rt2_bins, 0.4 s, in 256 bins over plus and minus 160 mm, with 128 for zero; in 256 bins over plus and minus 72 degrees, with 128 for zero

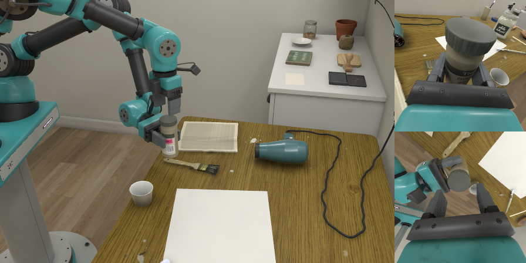R 680 -114 248, -1 0 -100, 71 -71 0, 63. L 681 -111 133, 76 -64 -12, -64 -77 0, 52. Camera 879 -1127 758, -9 86 -51, 100 9 -3

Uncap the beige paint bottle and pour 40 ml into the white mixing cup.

0 129 131 114 128 128 128 83 128 128 128 128 128 128 135
